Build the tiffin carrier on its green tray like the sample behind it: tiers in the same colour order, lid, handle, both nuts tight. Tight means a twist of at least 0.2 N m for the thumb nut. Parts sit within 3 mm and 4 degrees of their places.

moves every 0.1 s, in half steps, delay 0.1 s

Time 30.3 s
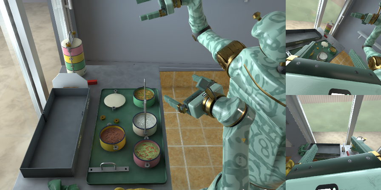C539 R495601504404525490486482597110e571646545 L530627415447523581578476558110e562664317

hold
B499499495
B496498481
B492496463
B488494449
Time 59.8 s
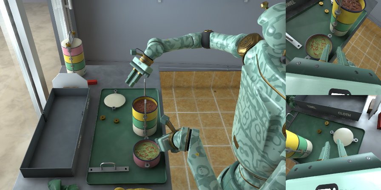C539 R483695506442571460444500583024e582658553 L518701423464570561586500551024e565680325

hold
L502500499
L501502502
L496514509
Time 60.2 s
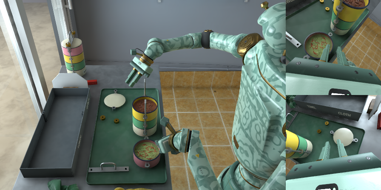C539 R483695506442571460444500583024e582658553 L518702423464571561586500551024e565680325

L492526517
L490532519
L491532515
L496526509e508518514
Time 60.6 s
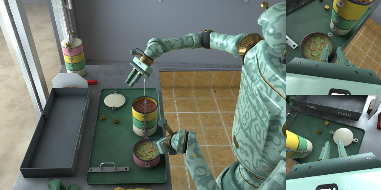C539 R483695506442571460444500583024e582658553 L516709427464571561586500551024e565683329

L499520504
hold
L500502500
hold
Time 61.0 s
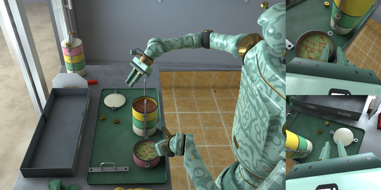C539 R483695506442571460444500583024e582658553 L515711428464571561586500551024e567685330

L502498499500500500476
L502498499
hold
hold
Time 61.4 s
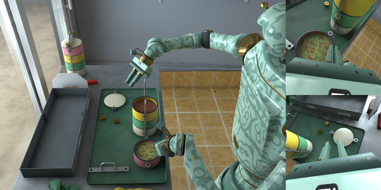C539 R483695506442571460444500583024e582658553 L515711428464571561586499551003e567685330

hold
hold
L500470500
L500440500
L500414500
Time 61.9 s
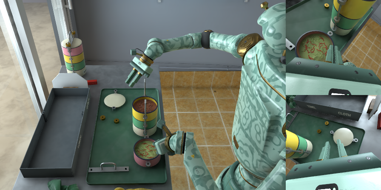C539 R483695506442571460444500583024e582658553 L515705428464571561586499551003e564683330

L500398500
L500390500e457448503
L500390500
L501390502
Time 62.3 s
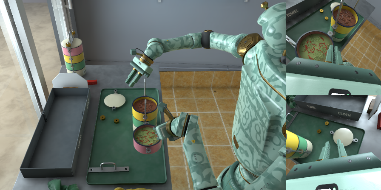C539 R483695506442571460444500583024e582658553 L515683427464571561586499551003e555671330

L501390502
L501390502
L501390504
L502394516501500502500
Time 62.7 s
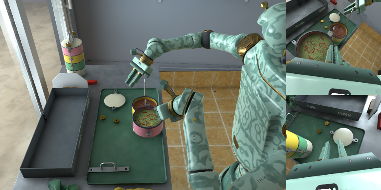C539 R483695506442571460444500583024e582658553 L516659428464571561586499551003e546654331

L506402531e466430538
L513422559
L517446580
L520470594
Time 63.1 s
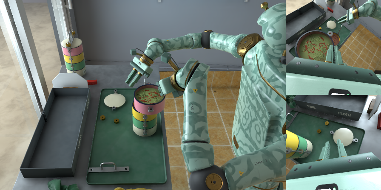C539 R483695506442571461444500583024e582658553 L518643440465571560586499551003e539639344

L522488600
L522506600
L521522596
L516546576e502532570
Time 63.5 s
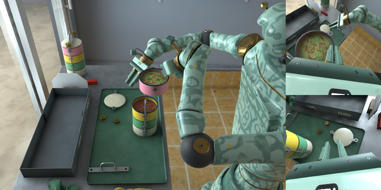C539 R483695506442571461444500583024e582658553 L522644462465571560586499551003e536636364

L512568553
L507568527
L504556507501500502500
L503532497
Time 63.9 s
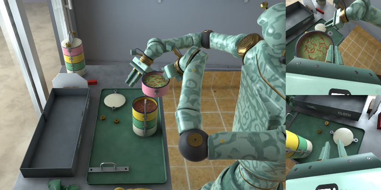C539 R483695506442571460444500583024e582658553 L524658470464571561586500551003e537646370

hold
hold
hold
L481500497
L460500496499502502500
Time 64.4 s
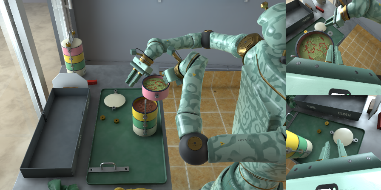C539 R483695506442571460444500583024e582658553 L523659469464571561586500551003e537647369

L455502495
L460504496499502502500
L477508498
L493510498
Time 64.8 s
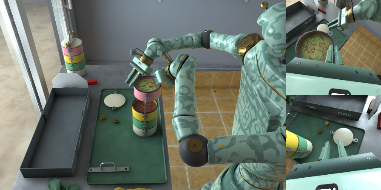C539 R483695506442571460444500583024e582658553 L514661469465571561587501550003e537648368

L499510498
L502508499
L502508499
L502508499
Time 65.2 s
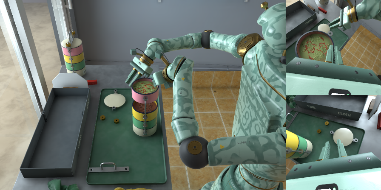C539 R483695506442571460444500583024e582658553 L513663469464571561587501550003e538650368

hold
hold
hold
L499506498
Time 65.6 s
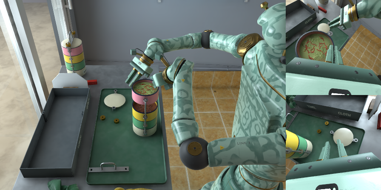C539 R483695506442571460444500583024e582658553 L513664469464571561587501550003e538651368

L500516500
L502516499
L502510499
L501506498
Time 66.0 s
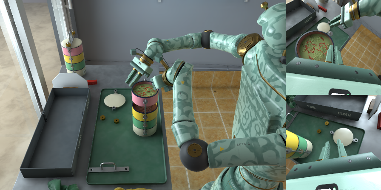C539 R483695506442571460444500583024e582658553 L513667469464571561587501550003e538653368

hold
L502498499
hold
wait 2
L502514499
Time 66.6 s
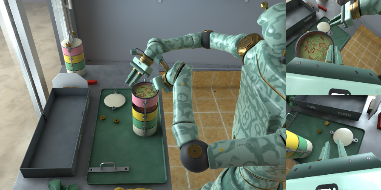C539 R483695506442571460444500583024e582658553 L513668469464571561587501550003e538653368

L502528499
L501528498e508526498
L501520498
L502512499
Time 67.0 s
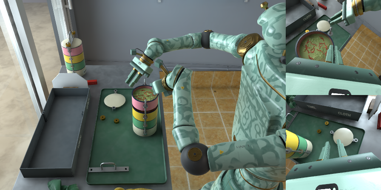C539 R483695506442571460444500583024e582658553 L513674469464571561587501550003e540658367

L502510499
L502504499499500502500
hold
hold
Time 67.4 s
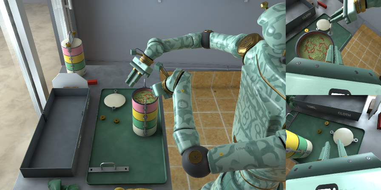C539 R483695506442571460444500583024e582658553 L513676469464571560587502550003e540659367

L500500500500500500520
hold
hold
hold
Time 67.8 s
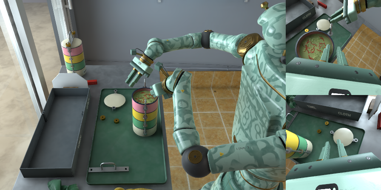C539 R483695506442571460444500583024e582658553 L513676469464571560587501550023e540659367

hold
hold
R488510516500496500508 L506472490
R473522532500494500500 L513448478500496500500
R462532545500492500500 L525446452500486500500
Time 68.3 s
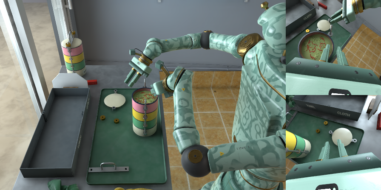C539 R480697509443571459442500581032e580659552 L515670467463571560586502551023e539655365

R457536557500490500500 L536456424502476499500
R455538557500490500500 L545462410502470499500
R454536555501492502500 L548466405499466498500
R463530547502494501500 L548468405499466498500e499446447
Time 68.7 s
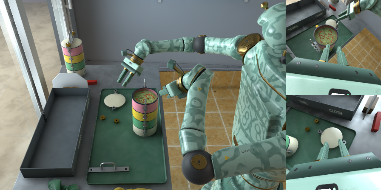C539 R469706522446571454436501577032e571663545 L524661448451570552573501568023e538646353

R476522533502496499500 L544470408499466498500e501440450
R488510516 L536476424499472498500
L529482445499480498500
L517492469
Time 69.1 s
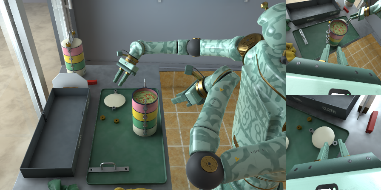C539 R466709526447571453434500575032e566663541 L532656431442570541558500582023e539634343

L506498490498496499500
hold
hold
hold
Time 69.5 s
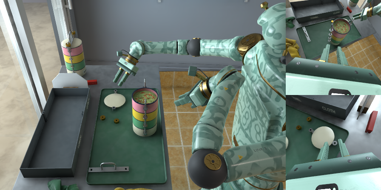C539 R466709526447571454434500576032e566663541 L532656430442571539556500583023e539633343

hold
R492516494
R485532489
R486534487
R492530492
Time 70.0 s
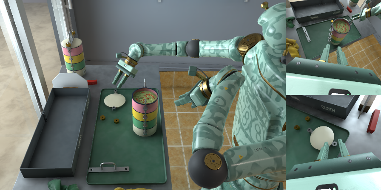C539 R464714525447571454434500575032e563665537 L532656430442571539556500583023e539633343

R495524495
R497518497
R499508498
hold
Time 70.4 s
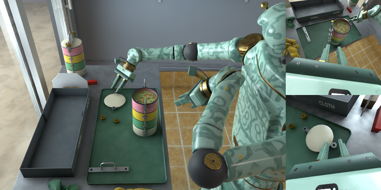C539 R463719524447571454434500576032e561667535 L532656430442571539556500583023e539633343

hold
R500500500500500500468
R500500500
hold
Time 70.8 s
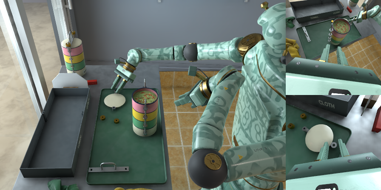C539 R462719523447571454434500576018e561667535 L532656430442571539556500583023e539633343

hold
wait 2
R500470500
R500438500
R502412499
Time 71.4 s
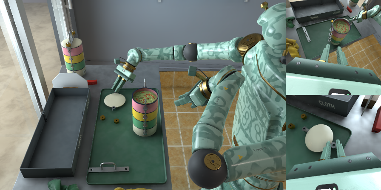C539 R462715524447571454435500576018e562664537 L532656430442571539556500583023e539633343

R502398499
R500392500
R500394500
R502392499
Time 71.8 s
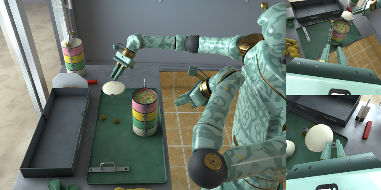C539 R462693524447571454435500576018e563655543 L532656430442571539556500583023e539633343

R501392498
R507394494
R515398488
R536410472
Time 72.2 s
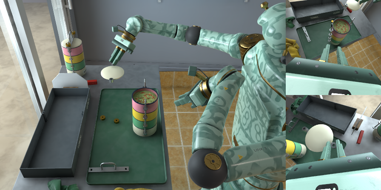C539 R463669523447571454434500575018e563645545 L532656430442571539556500583023e539633343

R554428455
R570452445
R579476438
R584490433498498501500
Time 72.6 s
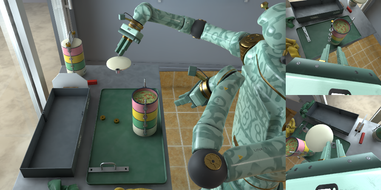C539 R476656513446571455435499576018e573642552 L532656430442571539556500583023e539633343

R584494433
R586496432
R584494433
R584496433
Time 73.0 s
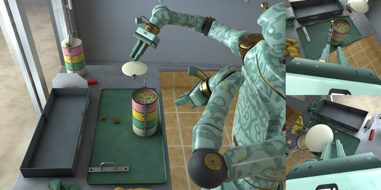C539 R495655498446571454435499576018e583641557 L532656430442571539556500583023e539633343

R580496436
R566496446
R548498461
R524498479
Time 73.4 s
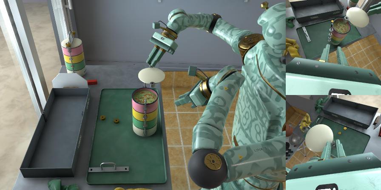C539 R510654485446571454434499575018e588639559 L532656430442571539556500583023e539633343

hold
R501500498498500501500
R502500499
hold
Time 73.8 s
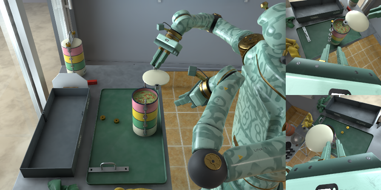C539 R512654484447571454434500575018e588639559 L532656430442571539556500583023e539633343

R498500499
R482506486
R467514476
R457518470
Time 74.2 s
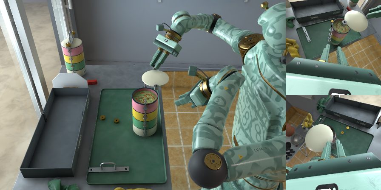C539 R510655482447571454434500575018e583642557 L532656430442571539556500583023e539633343

R457518470500500500500
R470518479
R485516489
R497514497
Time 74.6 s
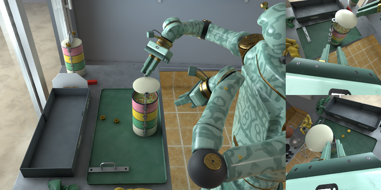C539 R501660477447571454434500575018e575646553 L532656430442571539556500583023e539633343

R502512499
R502510501
R500510500
hold
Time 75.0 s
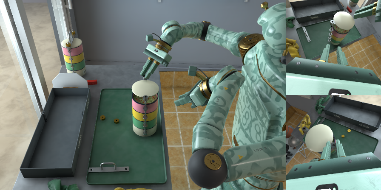C539 R501663476447571454434500575018e576647553 L532656430442571539556500583023e539633343

R502500499
hold
hold
R500506500
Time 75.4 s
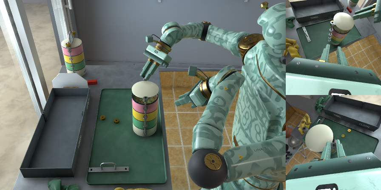C539 R501663476447571454434500575018e576647553 L532656430442571539556500583023e539633343

R500516500
R502516499
R502512499
R502506499
